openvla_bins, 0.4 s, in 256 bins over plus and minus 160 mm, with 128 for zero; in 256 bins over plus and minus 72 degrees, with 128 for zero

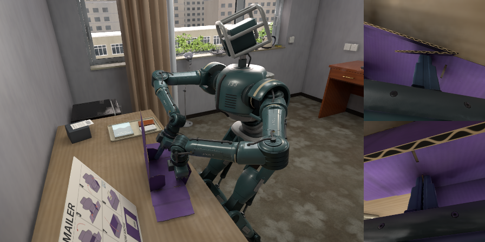R -120 171 1080, -48 84 27, 23 41 -88, 1. L -15 234 934, -5 70 71, 22 70 -68, 0. Base. Camera 1437, -4 -90 -43

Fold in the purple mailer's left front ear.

128 128 128 128 128 128 0 126 91 100 111 123 136 100 128 128 128
